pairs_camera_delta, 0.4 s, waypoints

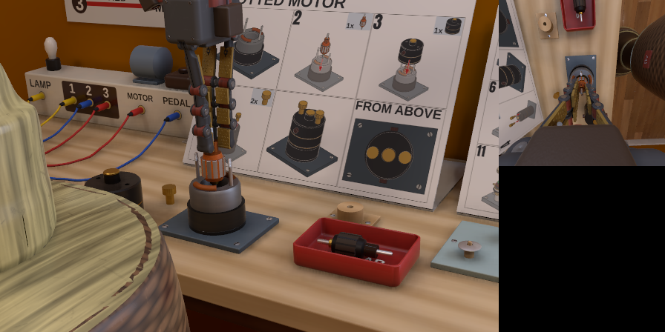R -48 -40 892, 4 93 35, -53 32 -78, 14. Camera 411, -5 -93 -36

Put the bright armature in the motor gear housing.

position x=+1 y=+10 z=+3 rotation rx=+0.3 ry=-0.2 rz=+0.1 grip=-7
